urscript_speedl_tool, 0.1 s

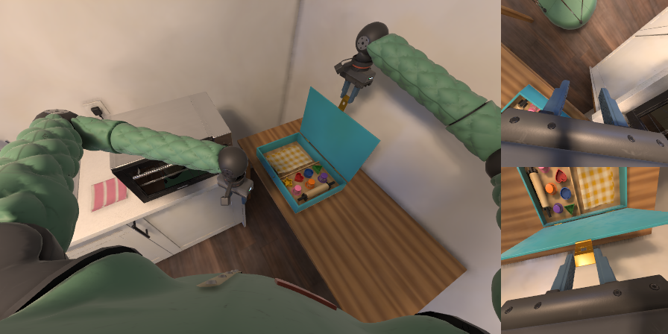R 395 435 681, 6 100 3, -45 0 89, 32. L -50 609 317, 0 100 0, -89 0 47, 50. Base. Camera 872, 0 80 60, 100 0 0

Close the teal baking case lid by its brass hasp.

speedl(in_tool([0.273, 0.001, 0.026, 0.03, -0.16, 0.02]), a=5) # right
rq_move(187) # right
speedl(in_tool([0.000, 0.000, 0.000, 0.00, 0.00, 0.00]), a=5) # left
rq_move(139) # left
set_base([0.000, 0.000, 0.00])
